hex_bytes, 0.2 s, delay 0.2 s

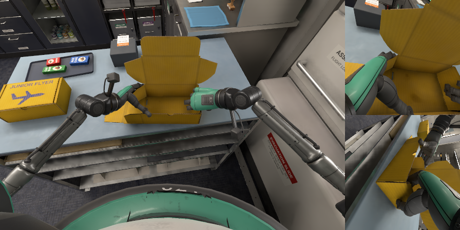R 94 516 375, -1 82 58, -100 0 -2, 17, tips 15 34 123, 24 67 125, 6 64 124, -10 41 60, -21 40 55. L -90 502 383, 80 60 4, 21 -22 -95, 96, tips 15 34 109, 21 -126 110, 4 -127 111, -13 -127 108, -30 -123 86. Base. Head 4 56. Camera 557, 0 84 54, 100 0 0

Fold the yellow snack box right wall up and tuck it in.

8008008007D881181DFFF7FF80C7F38037E57F48017E97F58008008008008008008008008008008008000108008008007FD7F47F7800800800800800800800800800800800800800800
